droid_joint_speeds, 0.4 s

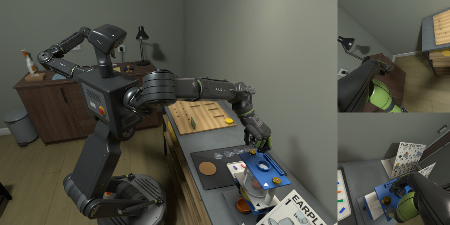R joints 35 137 -54 110 86 -64 85, 197 -658 301, 1 3 -100, 0 -100 -3, 32, tips 15 23 124, 24 70 125, 6 71 125, -10 40 66, -21 39 60. L joints 62 115 -35 112 109 -75 7, 312 483 385, 0 0 -100, -100 0 0, 96, tips 15 12 123, 21 -106 124, 4 -106 125, -13 -107 122, -28 -104 102. Torso joints 395. Base. Camera -415 -793 815, 61 57 -55, 67 -74 -3

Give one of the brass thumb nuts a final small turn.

[0.82, -0.01, -0.43, -0.19, 0.57, 0.50, -2.33, 0.66, 0.000, 0.000, 0.000, 0.000, 0.000, 0.000, 0.000, 0.000, 0.000, 0.000, 0.000, 0.000, 0.000, 0.000, 0.000, 0.00, -0.01, 0.00, 0.00, 0.00, 0.00, 0.00, 0.00, 0.000, 0.000, 0.000, 0.000, 0.000, 0.000, 0.000, 0.000, 0.000, 0.000, 0.000, 0.000, 0.000, 0.000, 0.000, 0.000, 0.000, 0.000, 0.000]
